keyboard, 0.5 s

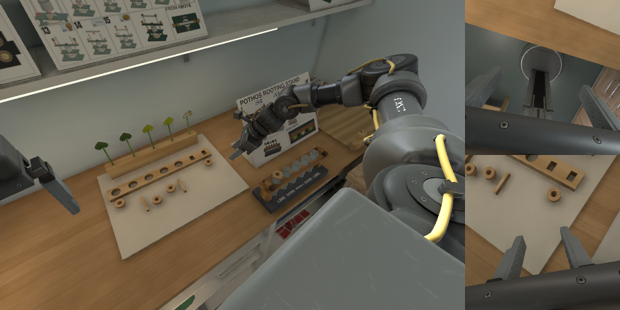R 6 586 583, -56 82 11, 20 1 98, 50. L -270 267 123, 0 100 0, 77 0 64, 110. Base. Head -40 46. Camera 1615, 0 72 69, 100 0 0

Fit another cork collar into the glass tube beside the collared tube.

R> a78 f56 w46
